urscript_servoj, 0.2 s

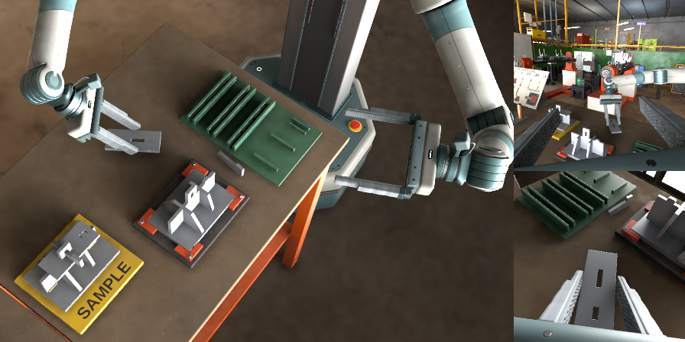R joints 80 25 -91 56 -53 84 -98, 680 -106 48, -36 55 -76, 84 55 0, 54. L joints 27 51 12 102 -58 75 -32, 584 355 346, 39 -92 -7, -90 -40 19, 128. Torso joints 705. Camera 1288 521 1477, -43 -21 -88, -56 83 8
servoj([1.4033, 0.4365, -1.5871, 0.9705, -0.9330, 1.4748, -1.7048]) # right
rq_move(148) # right
servoj([0.4775, 0.8835, 0.2087, 1.7764, -1.0079, 1.3081, -0.5534]) # left
rq_move(0) # left
set_torso([0.705])

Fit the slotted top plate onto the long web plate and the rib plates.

servoj([1.4386, 0.5102, -1.5754, 1.1575, -0.9349, 1.3020, -1.4381]) # right
rq_move(168) # right
servoj([0.4767, 0.8836, 0.2089, 1.7763, -1.0081, 1.3081, -0.5537]) # left
